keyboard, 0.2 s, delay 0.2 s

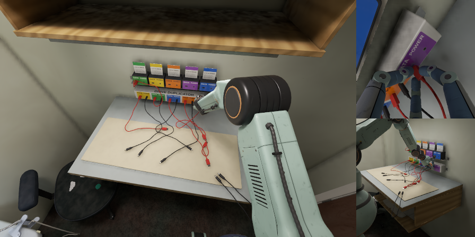R 142 636 657, 11 68 73, -6 74 -67, 12, tips 0 -13 146, 13 8 147, -13 8 147. Base. Head 8 50. Camera 1555, 0 76 64, 100 0 0

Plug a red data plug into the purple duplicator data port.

> z9 middle 1 -1 -1
